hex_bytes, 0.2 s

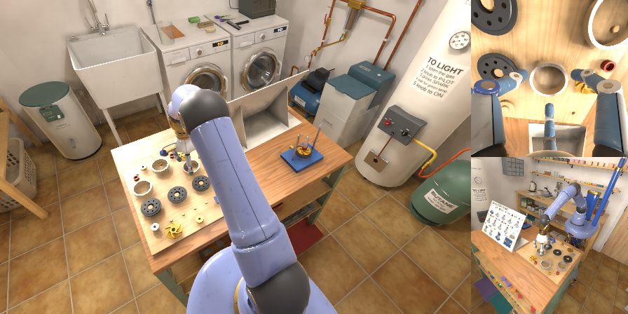R -181 703 592, -1 100 0, -19 0 98, 78, tips 0 -47 147, 40 23 147, -41 23 146. Base. Head -29 49. Camera 754, 0 75 66, 100 0 0

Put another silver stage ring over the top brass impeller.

8027FA828800800800739800800800800800800800800800800800800800800
